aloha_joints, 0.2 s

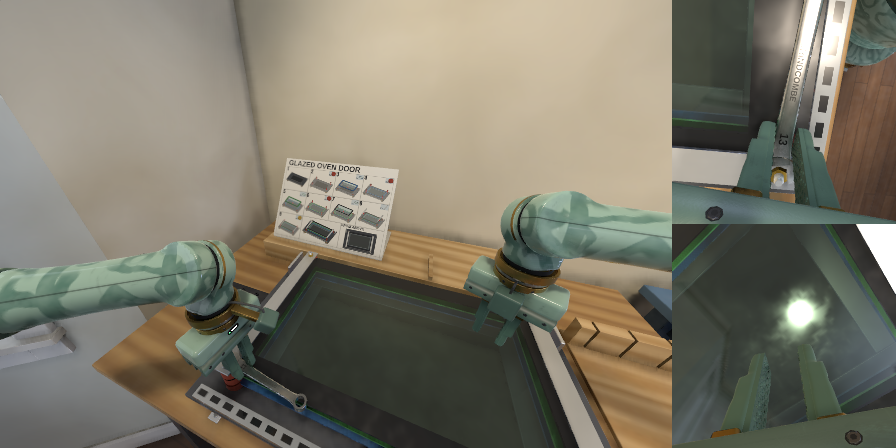R joints 122 59 -106 121 132 -104 139, 438 -263 187, 0 0 -100, -72 -69 0, 24. L joints 96 48 -86 125 123 -106 -8, 411 163 131, -3 -9 -100, -88 47 -1, 16. Torso joints 246. Base. Head 0 30. Camera 196 0 536, 87 0 -50, 0 -100 0
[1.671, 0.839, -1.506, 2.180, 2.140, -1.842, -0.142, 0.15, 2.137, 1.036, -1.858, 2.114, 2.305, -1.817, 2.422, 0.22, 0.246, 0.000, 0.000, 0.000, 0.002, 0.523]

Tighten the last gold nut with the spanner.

[1.663, 0.843, -1.497, 2.176, 2.161, -1.860, -0.223, 0.00, 2.137, 1.036, -1.858, 2.114, 2.305, -1.817, 2.422, 0.22, 0.247, 0.000, 0.000, 0.000, 0.001, 0.524]
